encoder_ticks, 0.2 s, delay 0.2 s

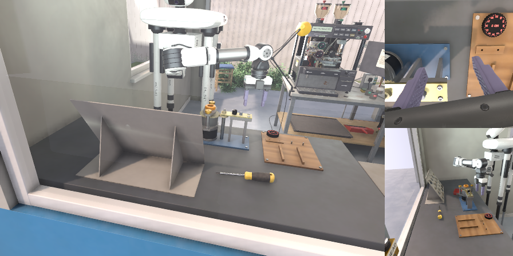R joints -10 106 -81 104 -72 94 103, 448 430 173, -1 0 -100, -23 97 0, 69. Torso joints 624. Base. Camera 1499 366 517, -89 -18 -43, -22 97 4
1936,3255,1124,3231,1230,3122,3216,69,624,0,0,2048

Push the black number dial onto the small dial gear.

1749,3193,1045,3073,1143,3090,2935,69,624,0,0,2048
